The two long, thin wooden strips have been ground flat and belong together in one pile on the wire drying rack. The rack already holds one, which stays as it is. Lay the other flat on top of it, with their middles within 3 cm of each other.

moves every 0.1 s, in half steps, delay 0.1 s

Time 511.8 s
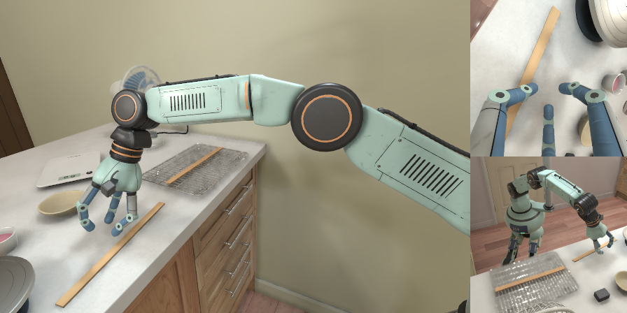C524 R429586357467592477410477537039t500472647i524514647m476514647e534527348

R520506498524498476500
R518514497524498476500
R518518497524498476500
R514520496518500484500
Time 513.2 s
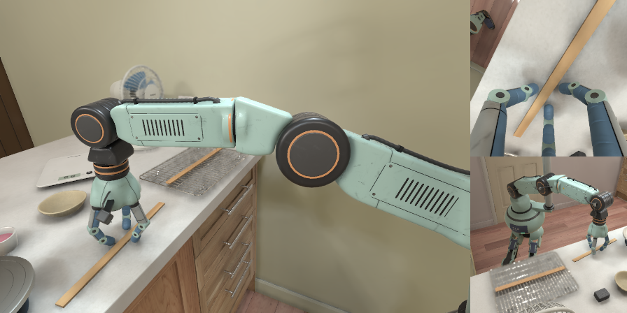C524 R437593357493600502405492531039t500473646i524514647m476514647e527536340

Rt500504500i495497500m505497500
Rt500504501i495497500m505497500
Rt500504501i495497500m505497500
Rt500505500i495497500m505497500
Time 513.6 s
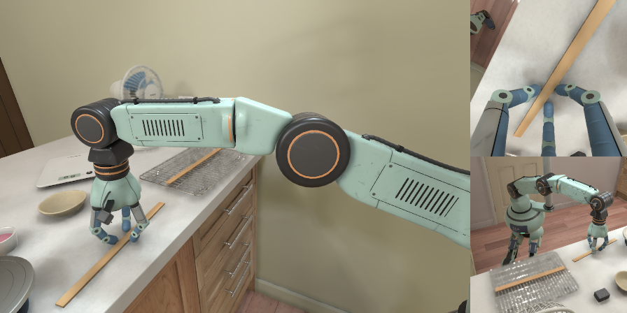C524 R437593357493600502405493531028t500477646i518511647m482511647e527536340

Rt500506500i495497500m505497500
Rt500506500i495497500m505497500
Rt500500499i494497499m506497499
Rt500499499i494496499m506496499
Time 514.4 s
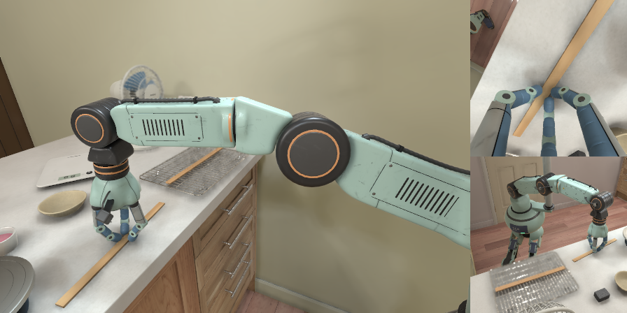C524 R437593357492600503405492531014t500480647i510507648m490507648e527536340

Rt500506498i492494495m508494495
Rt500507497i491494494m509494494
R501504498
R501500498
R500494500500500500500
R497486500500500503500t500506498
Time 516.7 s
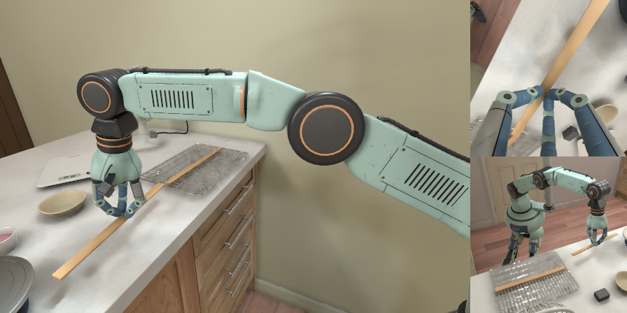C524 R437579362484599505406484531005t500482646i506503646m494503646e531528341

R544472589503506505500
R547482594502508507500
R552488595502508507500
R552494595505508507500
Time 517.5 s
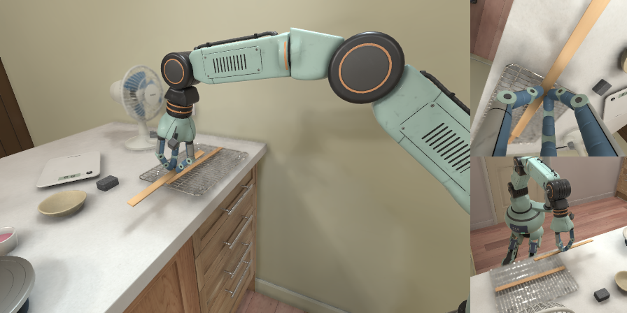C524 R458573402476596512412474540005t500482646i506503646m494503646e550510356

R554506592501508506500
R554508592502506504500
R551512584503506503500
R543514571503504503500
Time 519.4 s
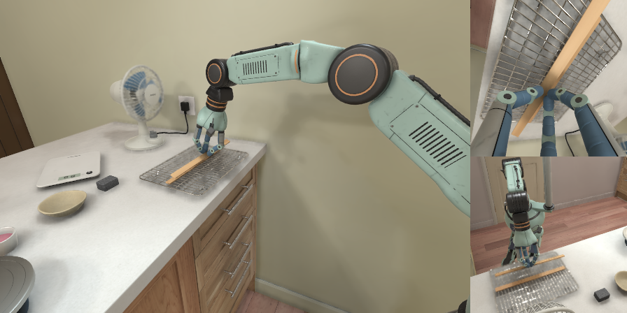C524 R473578438472595515417468545005t500482646i506503646m494503646e557515372

R475518521498498499500
R483524515498498499500
R491524508
R495520503
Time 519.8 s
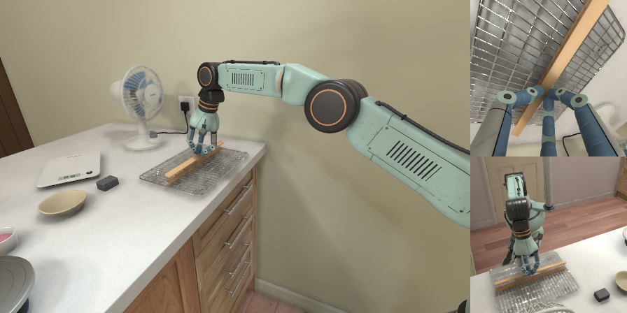C524 R467581443473595514416470545005t500482646i506503646m494503646e549530377

R499514502
R500512500
R500508500
hold
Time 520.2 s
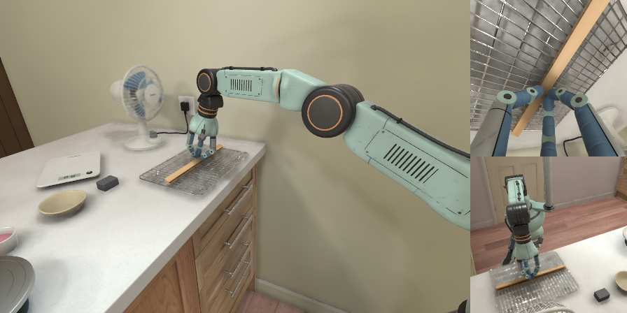C524 R467585443473595514416470545005t500482646i506503646m494503646e549532378

R500502500
hold
hold
hold
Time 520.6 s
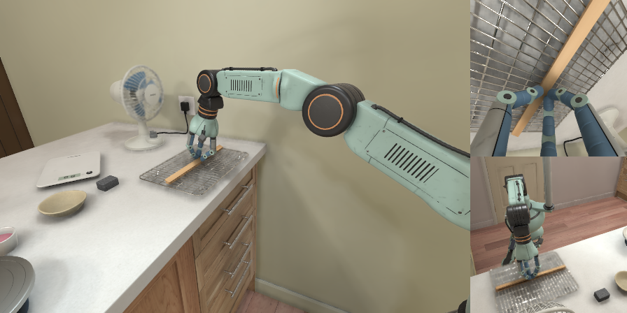C524 R467586443473595514416470545005t500482646i506503646m494503646e549531377

hold
R500500500i488493492m512493492
Rt500505497i495497495m505497495
R500498500t500495500i510505500m490505500
Rt500489501i519511501m481511501
R500496500t500487501i519511502m481511502
Rt500492500
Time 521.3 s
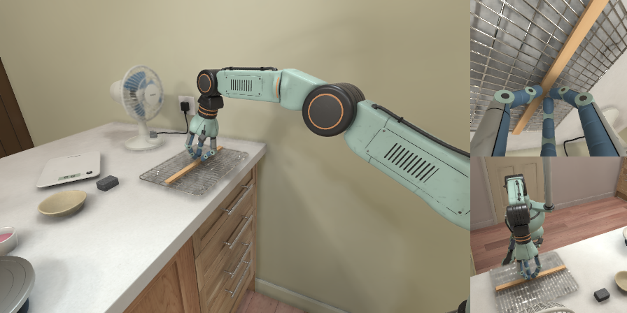C524 R467585443473595514416470545019t500477646i513507645m487507645e549531377

R500496500t500497500
R500492500
R503476497502500501500i501501500m499501500
R505460494505500504500
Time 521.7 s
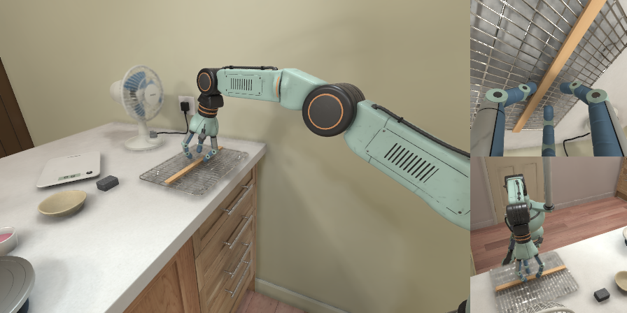C524 R467584443473595514416470545044t500469647i526515647m474515647e549531377

R509456492509502508500
R513462490514502511500
R517466485516500515500
R520468485517500517500
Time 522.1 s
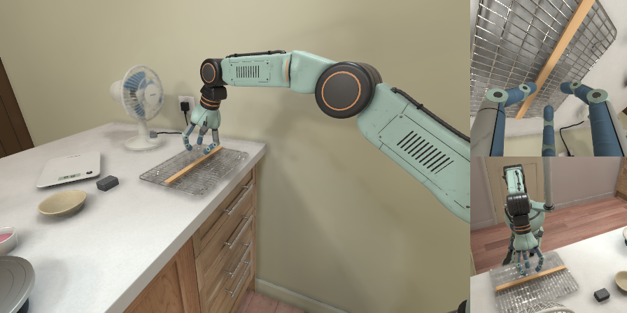C524 R468576442468593520418462544045t500469647i526515647m474515647e555518373

R522468482521502519500
R526468477522502520500
R533466472522502520500
R537466470522502520500
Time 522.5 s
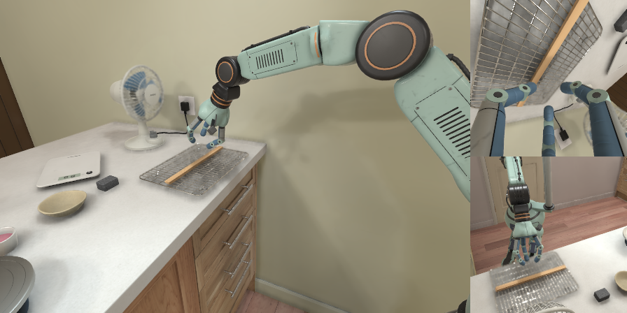C524 R473569438456583534425445537045t500469647i526515647m474515647e568501363

R539470467517502517500
R536474468511500512500
R525482479506500505500
R513490490
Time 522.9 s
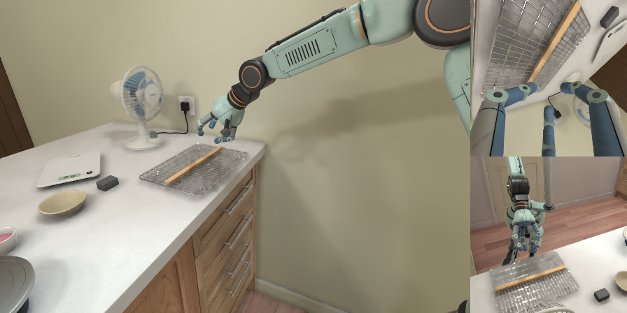C524 R480561431446571545433431529045t500469647i526515647m474515647e581489354

hold
hold
hold
hold
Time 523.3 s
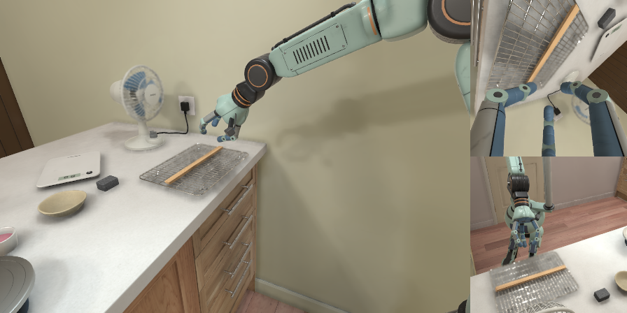C524 R482560430446571546434431529045t500469647i526515647m474515647e583488352

hold
hold
hold
hold
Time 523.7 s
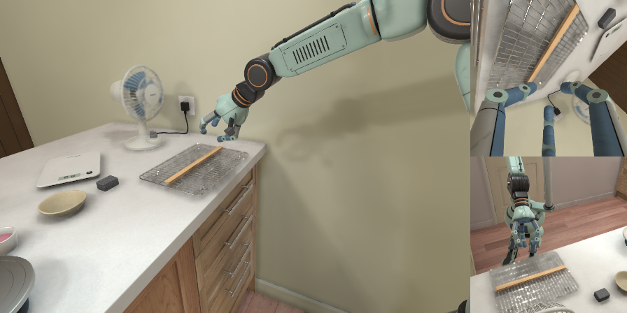C524 R482560430446571546434431529045t500469647i526515647m474515647e582488352

hold
hold
hold
hold
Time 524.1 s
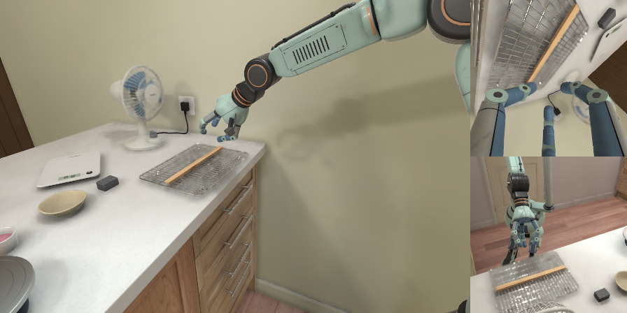C524 R482560430446571546434431529045t500469647i526515647m474515647e582488352

done
